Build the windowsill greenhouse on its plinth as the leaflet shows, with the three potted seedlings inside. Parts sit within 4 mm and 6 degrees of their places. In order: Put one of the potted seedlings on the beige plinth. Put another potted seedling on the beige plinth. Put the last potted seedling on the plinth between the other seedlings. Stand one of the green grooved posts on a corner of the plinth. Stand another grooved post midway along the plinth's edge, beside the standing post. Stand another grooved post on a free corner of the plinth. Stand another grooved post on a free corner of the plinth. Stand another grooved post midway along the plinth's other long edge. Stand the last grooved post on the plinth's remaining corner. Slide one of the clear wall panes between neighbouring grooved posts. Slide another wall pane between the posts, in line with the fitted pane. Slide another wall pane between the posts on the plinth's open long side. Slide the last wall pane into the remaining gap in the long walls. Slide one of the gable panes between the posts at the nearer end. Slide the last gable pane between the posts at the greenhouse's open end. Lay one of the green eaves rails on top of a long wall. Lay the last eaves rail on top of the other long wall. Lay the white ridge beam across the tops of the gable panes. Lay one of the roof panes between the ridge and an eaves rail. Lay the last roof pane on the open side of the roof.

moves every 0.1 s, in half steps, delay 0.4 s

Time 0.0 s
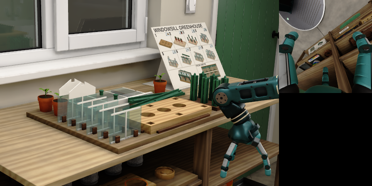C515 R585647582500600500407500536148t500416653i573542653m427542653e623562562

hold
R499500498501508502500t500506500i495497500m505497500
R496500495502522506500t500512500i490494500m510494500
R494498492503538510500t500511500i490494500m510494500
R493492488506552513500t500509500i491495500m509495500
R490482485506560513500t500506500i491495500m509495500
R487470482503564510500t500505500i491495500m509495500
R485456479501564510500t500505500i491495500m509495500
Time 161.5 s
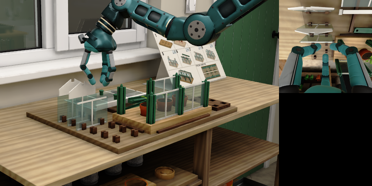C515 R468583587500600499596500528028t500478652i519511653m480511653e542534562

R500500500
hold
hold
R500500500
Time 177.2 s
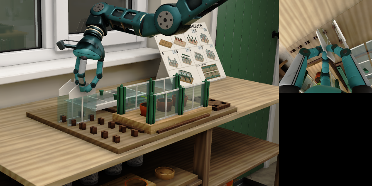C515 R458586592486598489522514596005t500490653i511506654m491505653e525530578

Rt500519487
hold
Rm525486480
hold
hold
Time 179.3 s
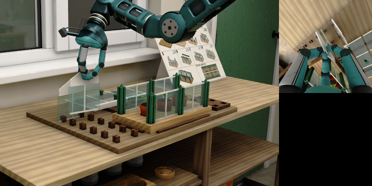C515 R462574590483598492541514590000t500494651i509505653m494503651e533541573

R544472490498552501500
R545472491497554500500
R546472493497554500500
R547472494499552498500
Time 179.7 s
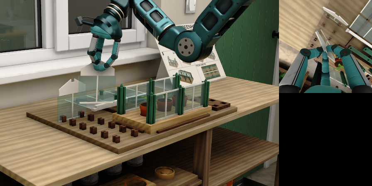C515 R473567587480598499573516567000t500494651i509505653m494503651e543551567

R547472494497552497500
R549470496497552497500
R552470500497552497500
R555472504497548497500
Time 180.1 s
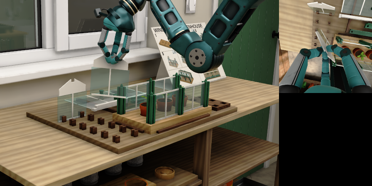C515 R483561586480598506593517533000t500494651i509505653m494503651e549555562

R545490504499538498500
R531508503499526498500
R515510503499514498500
hold
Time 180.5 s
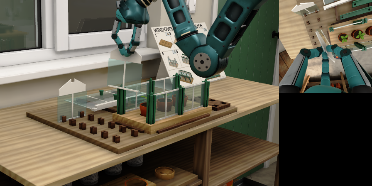C515 R492555585484598510599516499000t500494651i509505653m494503651e550556560

hold
hold
hold
R500500497502500496500
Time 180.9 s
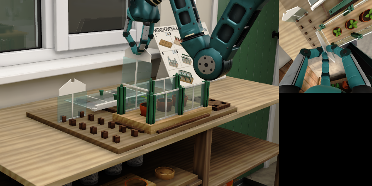C515 R500555586487598512596516477000t500494651i509505653m494503651e552558558

R497502497502500493500
R497502497502500493500
R497502500503502495500
R497504500
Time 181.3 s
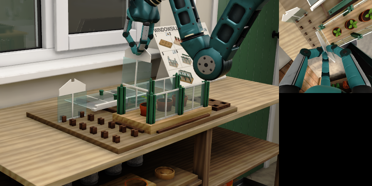C515 R500555586488598512596515477000t500494651i509505653m494503651e552557557

R500508500502500499500
R502508499
R500508500
R500508500
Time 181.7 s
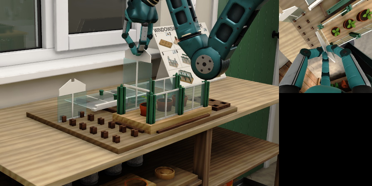C515 R499555586492599514597511477000t500494651i509505653m494503651e550557557

R500506500
R500506500
R500506500
hold
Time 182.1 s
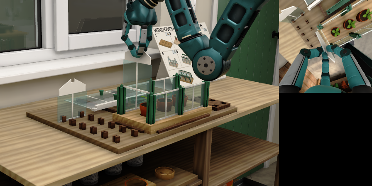C515 R499557586493599514597511477000t500494651i509505653m494503651e552558556

hold
R500500500
hold
R500504500
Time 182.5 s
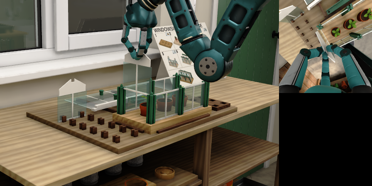C515 R499559586493599514597511477000t500494651i509505653m494503651e553558555

R500522500
R502542499
R503554500
R500558500
R500558500
R500554500
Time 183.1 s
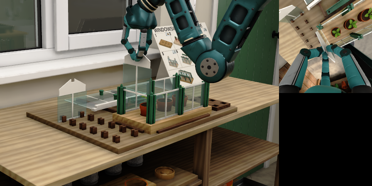C515 R499562586493599514597510477000t500494651i509505653m494503651e557560553

R500542500
R502528499
R502512499
R500504500
